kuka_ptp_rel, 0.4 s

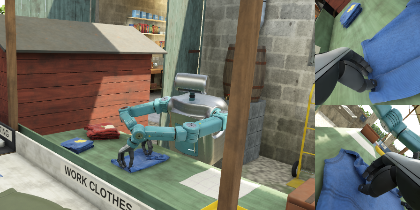R joints 77 52 -74 119 101 -42 -35, 444 -56 29, 2 34 -94, 5 94 34, 20, tips 15 30 124, 21 64 125, 4 64 125. L joints 99 5 -80 43 96 -69 -40, 661 17 24, -4 15 -99, -27 95 15, 20, tips 15 -29 125, 21 -64 125, 4 -65 125. Torso joints 167. Base. Camera 1714 1291 718, -69 -70 -20, -72 69 6

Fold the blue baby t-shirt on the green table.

R: PTP_REL {A1 3.12, A2 0.36, A3 -1.15, A4 1.01, A5 -2.71, A6 -4.50, A7 4.85}
R: GRIP(28.7)
R: SET_thumb({thumb_x -0.1, thumb_y -3.6, thumb_z -0.1})
R: SET_index({index_x 0.0, index_y 4.7, index_z 0.1})
R: SET_middle({middle_x -0.1, middle_y 3.9, middle_z 0.1})
L: PTP_REL {A1 -1.28, A2 0.69, A3 2.06, A4 0.83, A5 1.03, A6 2.25, A7 -1.02}
L: GRIP(28.6)
L: SET_thumb({thumb_x -0.1, thumb_y 3.0, thumb_z 0.0})
L: SET_index({index_x 0.0, index_y -4.1, index_z 0.0})
L: SET_middle({middle_x 0.0, middle_y -3.1, middle_z 0.0})
